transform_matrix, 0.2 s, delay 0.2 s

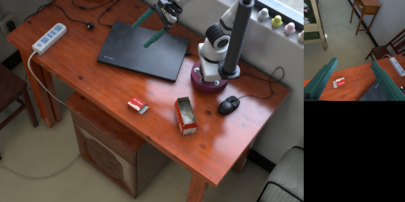R 318 87 429, 74 20 -64, 37 -92 13, 80. Camera 439 1231 1744, -8 -54 -84, -99 11 2
matrix: 0.562 0.368 0.741 0.318 0.334 -0.920 0.203 0.087 0.757 0.133 -0.640 0.429; gripper: 0.080

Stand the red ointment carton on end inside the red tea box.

matrix: 0.544 0.424 0.724 0.319 0.423 -0.884 0.200 0.089 0.725 0.198 -0.660 0.422
